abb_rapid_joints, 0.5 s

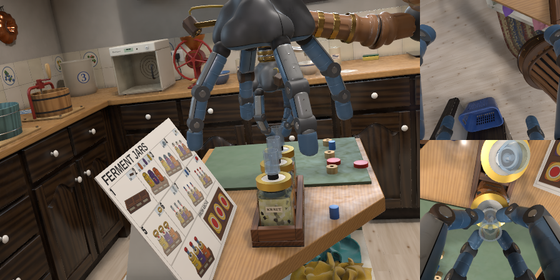R joints 43 -2 -35 106 0 -104 49, 522 -289 196, 1 2 -100, 54 -84 -1, 33, tips 0 -26 179, 26 0 180, 0 27 179, -26 0 179. L joints -12 27 10 89 -5 -116 90, 711 192 345, 0 0 -100, 0 -100 0, 195, tips 0 110 179, 110 0 179, 0 -110 179, -110 0 179. Torso joints 689. Base. Camera 912 736 491, -19 -94 -26, -96 24 -14
T_ROB_R: MoveAbsJ [42.7,-2.1,-34.7,106.0,0.1,-103.8,49.4], vmax, fine, tool0;
T_ROB_R: g_MoveTo 33.0;
T_ROB_R: Set_thumb [0.0,-25.7,178.8];
T_ROB_R: Set_index [26.2,-0.1,179.5];
T_ROB_R: Set_middle [0.4,26.9,178.9];
T_ROB_R: Set_ring [-26.0,0.0,179.5];
T_ROB_L: MoveAbsJ [-11.9,27.2,10.3,88.9,-5.3,-115.6,90.4], vmax, fine, tool0;
T_ROB_L: g_MoveTo 195.4;
T_ROB_L: Set_thumb [0.0,109.8,178.8];
T_ROB_L: Set_index [109.9,0.0,178.8];
T_ROB_L: Set_middle [0.0,-109.8,178.8];
T_ROB_L: Set_ring [-109.8,0.0,178.8];
Set_torso [689.3];
Set_base [0.0,0.0,0.0];

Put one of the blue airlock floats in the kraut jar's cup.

T_ROB_R: g_MoveTo 45.5;
T_ROB_R: Set_thumb [0.0,-31.7,178.8];
T_ROB_R: Set_index [32.7,-0.1,179.5];
T_ROB_R: Set_middle [0.4,32.9,179.0];
T_ROB_R: Set_ring [-33.0,0.0,179.5];
